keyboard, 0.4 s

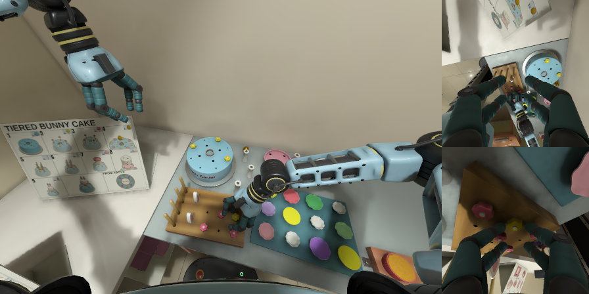R 39 525 146, -45 87 -22, 44 0 -90, 29, tips 18 -23 131, 19 22 131, -19 22 131, -19 -22 131. L -236 218 309, 16 98 -8, 45 0 90, 29, tips 19 23 131, 19 -22 131, -19 -22 131, -19 23 131. Base. Camera 580, 0 75 66, 100 0 0

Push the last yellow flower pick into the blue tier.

R> x21 thumb 0 4 0 index 0 -3 0 middle 0 -4 0 ring 0 4 0
